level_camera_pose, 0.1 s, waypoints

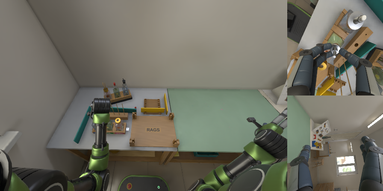R 634 461 264, 81 -4 59, -3 -100 -2, 126, tips 0 -75 146, 12 74 147, -12 74 147. L -252 649 370, -8 100 -3, -49 -1 87, 14, tips 0 18 143, 12 -16 145, -12 -11 146. Base. Camera 805, 0 75 66, 100 0 0
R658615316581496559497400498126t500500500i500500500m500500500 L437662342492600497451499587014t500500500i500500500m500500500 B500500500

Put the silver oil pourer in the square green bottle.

R658615316580497559498400498126 L437662343493600497451499587001t500477490i500519493m500521490 B500499500
